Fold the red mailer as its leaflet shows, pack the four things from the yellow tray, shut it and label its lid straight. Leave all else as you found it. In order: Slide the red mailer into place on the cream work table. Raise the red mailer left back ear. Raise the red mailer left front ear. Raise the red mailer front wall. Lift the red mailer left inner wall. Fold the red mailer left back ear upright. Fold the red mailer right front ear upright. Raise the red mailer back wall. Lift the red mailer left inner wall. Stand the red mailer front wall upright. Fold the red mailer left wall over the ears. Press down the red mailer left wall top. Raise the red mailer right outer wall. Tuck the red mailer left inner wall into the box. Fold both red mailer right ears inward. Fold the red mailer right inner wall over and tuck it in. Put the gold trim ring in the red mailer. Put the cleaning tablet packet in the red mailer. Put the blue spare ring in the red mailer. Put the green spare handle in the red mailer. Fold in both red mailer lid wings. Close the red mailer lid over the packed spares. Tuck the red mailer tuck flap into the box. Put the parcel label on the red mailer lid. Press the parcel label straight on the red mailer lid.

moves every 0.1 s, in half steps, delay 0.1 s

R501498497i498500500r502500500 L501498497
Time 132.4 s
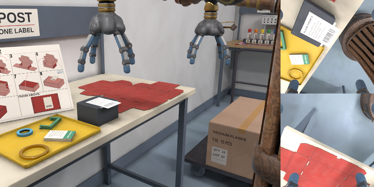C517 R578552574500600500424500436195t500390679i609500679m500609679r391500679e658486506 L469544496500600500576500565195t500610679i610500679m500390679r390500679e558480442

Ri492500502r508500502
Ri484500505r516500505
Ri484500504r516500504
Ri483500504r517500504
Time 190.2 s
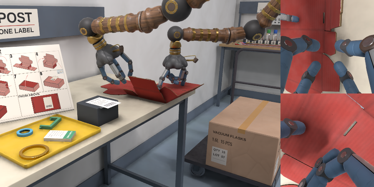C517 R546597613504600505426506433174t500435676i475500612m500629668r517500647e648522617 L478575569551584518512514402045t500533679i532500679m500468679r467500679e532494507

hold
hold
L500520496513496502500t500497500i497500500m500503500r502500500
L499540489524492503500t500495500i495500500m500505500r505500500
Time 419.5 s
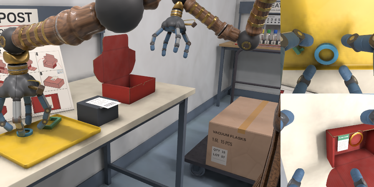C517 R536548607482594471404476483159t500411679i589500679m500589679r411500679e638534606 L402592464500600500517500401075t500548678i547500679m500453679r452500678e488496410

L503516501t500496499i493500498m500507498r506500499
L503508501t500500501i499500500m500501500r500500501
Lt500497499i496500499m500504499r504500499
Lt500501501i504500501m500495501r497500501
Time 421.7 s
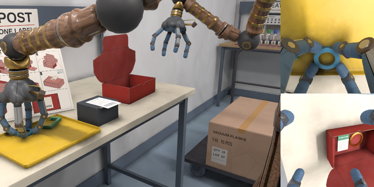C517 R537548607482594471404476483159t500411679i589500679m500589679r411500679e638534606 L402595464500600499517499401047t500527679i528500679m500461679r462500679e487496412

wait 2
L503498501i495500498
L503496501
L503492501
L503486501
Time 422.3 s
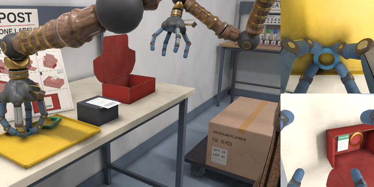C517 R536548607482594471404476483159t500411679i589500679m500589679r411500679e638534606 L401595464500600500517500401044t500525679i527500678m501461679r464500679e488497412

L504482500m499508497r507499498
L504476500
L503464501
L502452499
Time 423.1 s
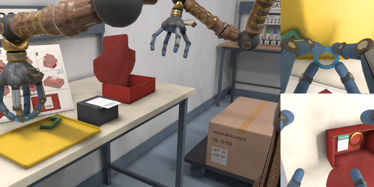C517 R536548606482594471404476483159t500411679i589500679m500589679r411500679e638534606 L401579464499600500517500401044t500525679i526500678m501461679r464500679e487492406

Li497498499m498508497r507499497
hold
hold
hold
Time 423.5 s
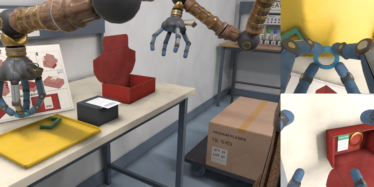C517 R536548607482594471404476483159t500411679i589500679m500589679r411500679e638534606 L401577464500600500517500401044t500525679i526500678m501461679r464500679e487490405

L505496502
L506494503
hold
hold
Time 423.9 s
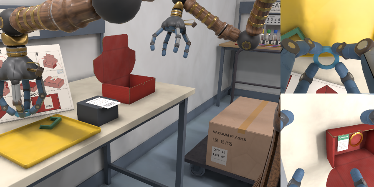C517 R536548606482594471404476483159t500411679i589500679m500589679r411500679e638534606 L402577465500600500517500401044t500525679i526499678m500461679r464500679e487490405

hold
L531494536
L559490570500498500500
L571488584
L570488583500498500500e501514518
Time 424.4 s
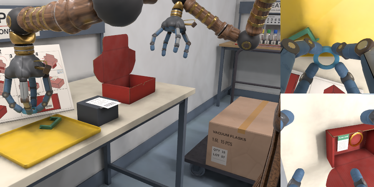C517 R536548606482594471404476483159t500411679i589500679m500589679r411500679e638534606 L408576472500600500518500402044t500525679i526499678m500461679r464500679e488493406

L570488583e498512522
L569490581502498499500e497516529
L567490582502498499500e496516534
L569488581499498498500e493516538
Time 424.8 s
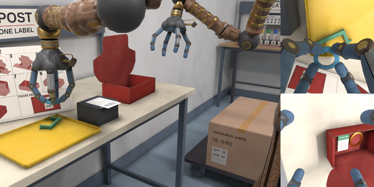C517 R536548607482594471404476483159t500411679i589500679m500589679r411500679e638534605 L423574490499600500519500402044t500525679i526499678m500461679r464500679e489496409

L569488581499498498500e492516541
L570490583502498499500e493516545
L567490582502498499500e494514547
L568490579500498500500t500497498i498499499m499509496r507498497e492512552
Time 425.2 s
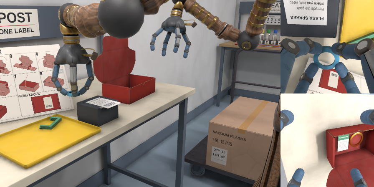C517 R536548607482594471404476483159t500411679i589500679m500589679r411500679e638534606 L437572508500600500521500402044t500525679i526499678m500461679r464500679e488500416

L567488582500498500500e492512557
L567490582500498500500e492512561
L565492583e491510564
L562494585502498499500e490508569
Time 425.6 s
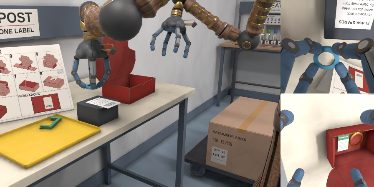C517 R537548607482594471404476483159t500411679i589500679m500589679r411500679e638534605 L452570526499600499523499403044t500525678i526500678m501461678r464500678e487503428

L559496588
L556498590
L555498589
L555498589t500498499i496501498m498505499r506499498e497496582
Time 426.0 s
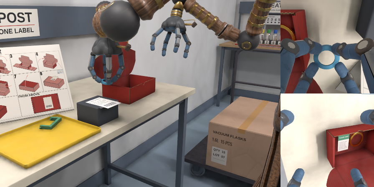C517 R537548607482594471404476483159t500411679i589500679m500589679r411500679e638534606 L464569545500600499524499403040t500523677i525499678m502463677r465501678e486505443

L555498589e497492583
L553496585e502494583
L533498553
L511498517
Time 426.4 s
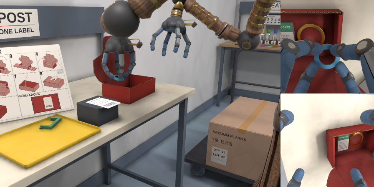C517 R537548607482594471404476483159t500411679i589500679m500589679r411500679e638534605 L476569565500600499524499403037t500521677i525499677m502464678r465502678e485504461

L500498496
hold
L503502501
L508514511
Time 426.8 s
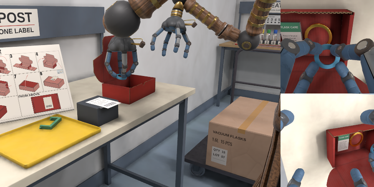C517 R537548607482594471404476483159t500411679i589500679m500589679r411500679e638534605 L478569567500600500524500403037t500521677i525499677m502464678r465502678e486504463

L512530518
L512540518
L512544514
L509548509
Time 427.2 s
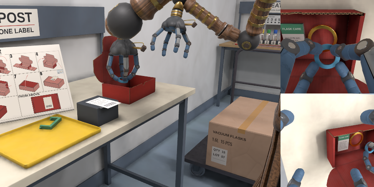C517 R537548607482594471404476483159t500411679i589500679m500589679r411500679e638534605 L480575570500600500523500403037t500521677i525500677m502464678r465502678e488506466

L505550504
L503548501e509510509
L504542498e507508505
L502538499e509508504
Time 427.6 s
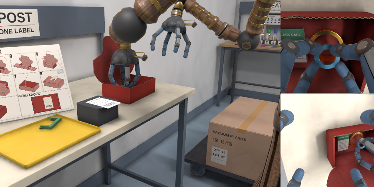C517 R537548607482594471404476483159t500411679i589500679m500589679r411500679e638534605 L481586572500600500523500403037t500521677i525500677m502464678r465502678e491509469

L502530499
L501516497
hold
hold
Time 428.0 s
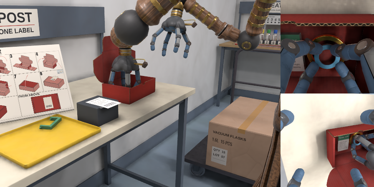C517 R537548607482594471404476483159t500411679i589500679m500589679r411500679e638534605 L481593572500600500523500403037t500521677i525500677m502464678r465502678e492510469

hold
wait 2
L500498496
hold
hold
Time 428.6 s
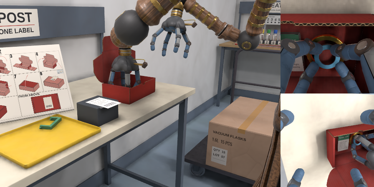C517 R537548607482594471404476483159t500411679i589500679m500589679r411500679e638534605 L481593572500600500523500403037t500521677i525500677m502464678r465502678e492511469

hold
L502500499i498500499m498503499r504499499
L503500501502500499500i499500500m500501500r501500500
Lt500501500i501500500m500499500r499500500
L502492499t500502500i502500500m500498500r498500500
L502466499t500503500i503500500m500497500r498499500
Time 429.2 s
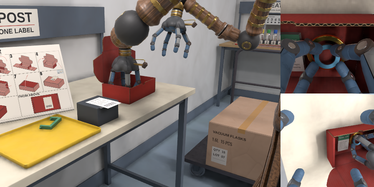C517 R537548607482594471404476483159t500411679i589500679m500589679r411500679e638534605 L481593572500600500523500403038t500521677i525499677m503464678r464502678e493511469

L501436497t500503500i504500500m500497500r497499500
L499412494t500512501i510500501m499493500r493499500e476472497
L495406487t500518502i516500501m498487501r487499500e471468493
L478428460t500517502i514500501m498489501r490499500e477478469
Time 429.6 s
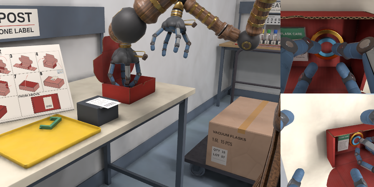C517 R537548607482594471404476483159t500411679i589500679m500589679r411500679e638534605 L481581572500600501524501403047t500527677i530499677m502460678r461501678e490508467

L459458429i510501501m499494501r495499501e483490443
L450480411m499500500r500499500e489496426
L447492406t500502500m499503500r503500500e495498423
L447498406i501500500m499504500r504500500e498498426
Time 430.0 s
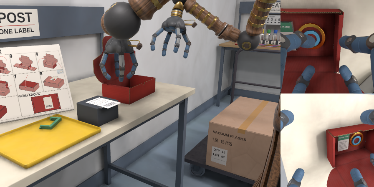C517 R537548607482594471404476483159t500411679i589500679m500589679r411500679e638534605 L473570560500600501523501403074t500544679i544500679m501450679r452500679e486505455

L447498406m500504500r503500500e502496428
L447498406497502499500e503494430
L449498410498506501500e502490433
L449502414498516501500e499484439
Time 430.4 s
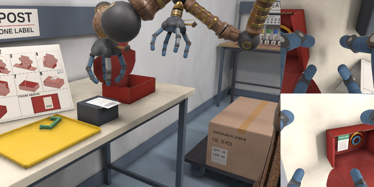C517 R537548607482594471404476483159t500411679i589500679m500589679r411500679e638534605 L461570539500600501523501403071t500545679i545500679m500455679r455500679e487505437

L449504423500526500500e494478447
L453506434500532500500
L460508442498536501500
L462508448498536501500
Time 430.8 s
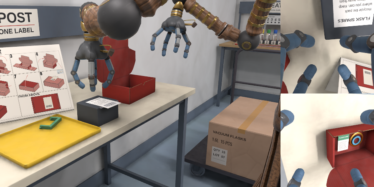C517 R537548607482594471404476483159t500411679i589500679m500589679r411500679e638534606 L450571523500600501505501400070t500545679i545500679m500455679r455500679e486501424

L463506449500536500500
L463506449500536500500
L462508448498536501500
L462508448500536500500e491470475
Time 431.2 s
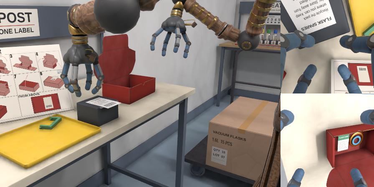C517 R537548607482594471404476483159t500411679i589500679m500589679r411500679e638534606 L441573511500600501477501403070t500545679i545500679m500455679r455500679e486496416

L462506448500536500500
L461504449501536502500
L463508449500538500500
L462506448498536501500
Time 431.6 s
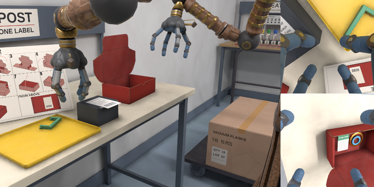C517 R536548607482594471404476483159t500411679i589500679m500589679r411500679e638534605 L432575500500600501451501413070t500545679i545500679m500455679r455500679e485491410

L463506449499536503500
L462506448501536502500
L467506452500534500500
L481504469500520500500
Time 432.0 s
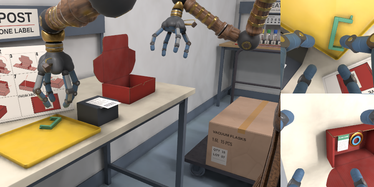C517 R536548607482594471404476483159t500411679i589500679m500589679r411500679e638534605 L423577489500600501429501430070t500545679i545500679m500455679r455500679e484487406

hold
hold
L504496503
hold
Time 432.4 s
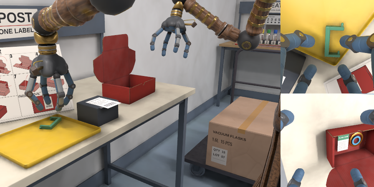C517 R536548606482594471404476483159t500411679i589500679m500589679r411500679e638534605 L420578485501600501423501437070t500545679i545500679m500455679r455500679e484486404

hold
L503496501
L504496503
hold
hold
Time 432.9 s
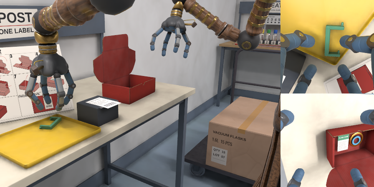C517 R536548606482594471404476483159t500411679i589500679m500589679r411500679e638534605 L420578485500600501423501436070t500545679i545500679m500455679r455500679e484486404

hold
L503524501501504497500t500495500i495500500m500505500r505500500e496504514
L502548499504506495500t500489500i489500500m500511500r511500500e499514519
L500550500504506495500t500488500i488500500m500512500r512500500
L500540500503504496500t500488500i488500500m500512500r512500500
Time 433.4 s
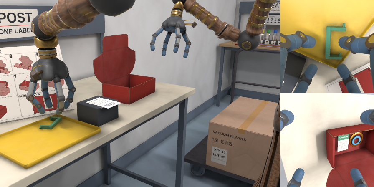C517 R537548607482594471404476483159t500411679i589500679m500589679r411500679e638534605 L420583485503600502421503438061t500540679i541500679m500459679r459500679e484487406

L503532501t500498499i496500499m500504499r503500499
L504524500t500495498i492500497m500508497r508500497
L504518500t500497500i497500500m500504500r504500500
L503514501t500497499i497500499m500503499r504500499
